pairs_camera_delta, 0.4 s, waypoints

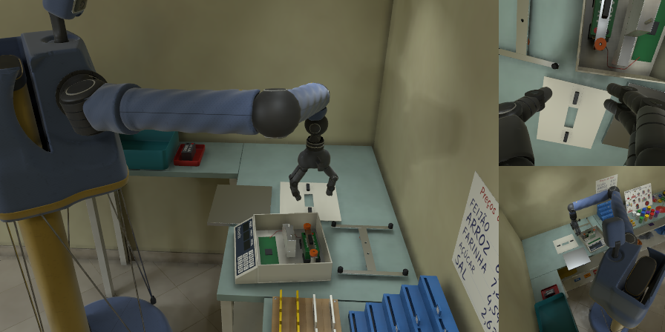R 222 92 1663, 1 87 49, -99 7 -9, 92, tips 0 -63 177, 15 52 178, -15 51 178. Base. Camera 1048, -1 -87 -49

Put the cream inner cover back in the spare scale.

position x=+6 y=+20 z=+86 rotation rx=+0.4 ry=+7.1 rz=+3.9 grip=-33 thumb thumb_x=+0 thumb_y=+15 thumb_z=-1 index index_x=+0 index_y=-21 index_z=-18 middle middle_x=+0 middle_y=-21 middle_z=-18 | base forward=+0 left=+0 turn_left=+0.0
